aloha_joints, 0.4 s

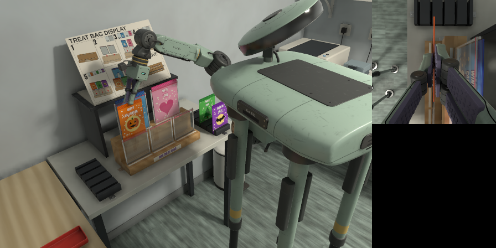R joints 17 112 -58 98 -57 91 -7, 533 355 332, -9 42 -90, 98 21 0, 1. Torso joints 610. Base. Camera -517 619 862, 77 -37 -53, -46 -88 -6
[0.294, 1.956, -1.010, 1.706, -1.004, 1.580, -0.129, 0.01, 0.610, 0.000, 0.000, 0.000]

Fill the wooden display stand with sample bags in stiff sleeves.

[0.323, 1.881, -1.091, 1.844, -1.078, 1.489, -0.103, 0.00, 0.610, 0.000, 0.000, 0.000]
